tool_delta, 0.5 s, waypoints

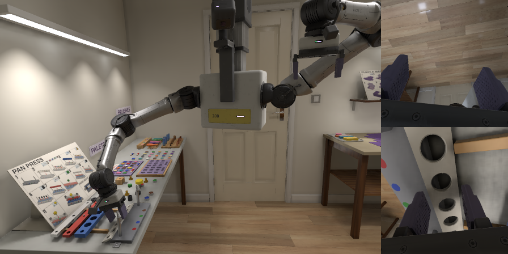R -329 519 797, 28 96 -2, -96 28 9, 47. L 365 -14 631, 0 100 0, -90 0 44, 94. Base. Camera 1333, -1 19 98, 100 5 0

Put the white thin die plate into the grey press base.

R500500515500501500491 L500500500 B500500500
